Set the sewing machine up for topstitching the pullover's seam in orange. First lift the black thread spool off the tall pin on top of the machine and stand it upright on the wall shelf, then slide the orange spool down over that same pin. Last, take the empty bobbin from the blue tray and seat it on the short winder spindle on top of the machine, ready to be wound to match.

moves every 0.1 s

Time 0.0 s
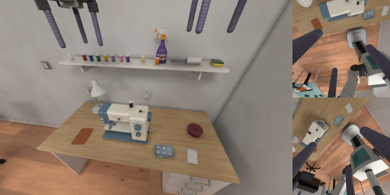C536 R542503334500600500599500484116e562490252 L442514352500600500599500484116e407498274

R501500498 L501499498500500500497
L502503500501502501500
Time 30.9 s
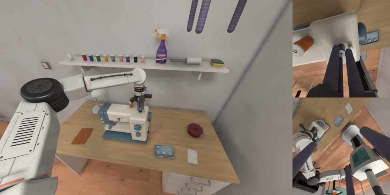C536 R542503333500600500599500484116e561490252 L490621379500600501599500484019e408551324

L500514499
L500516499
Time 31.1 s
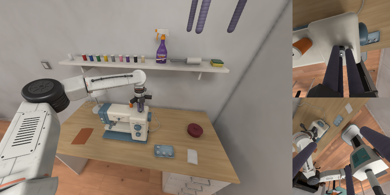C536 R542503334500600500599500484116e561490252 L490623379500600500599500484019e408552324

L500515499
L500510499
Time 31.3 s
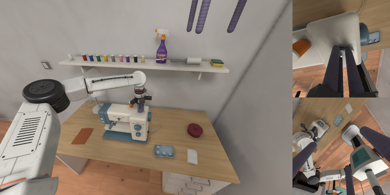C536 R542503334500600500599500484116e561490252 L490624380500600501599500484019e409552325

hold
hold
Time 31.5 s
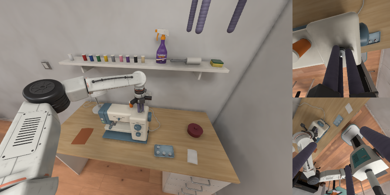C536 R542503334500600500599500484116e561490252 L490624380500600501599500484019e409552325

L500504498
L500499498499500500510
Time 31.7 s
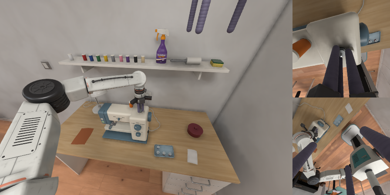C536 R542503334500600500599500484116e561490252 L490624379500600500599500484019e409552324

L500498498500500500508
hold
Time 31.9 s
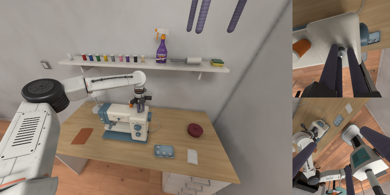C536 R542503334500600500599500484116e561490251 L489624379500600500599500484028e408552323

L500498498500500500500
L500497498
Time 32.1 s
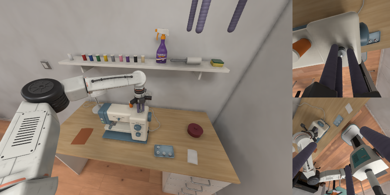C536 R542503333500600500599500484116e561490251 L489624379500600500599500484027e408552324

L501490499e502501501
L501481499
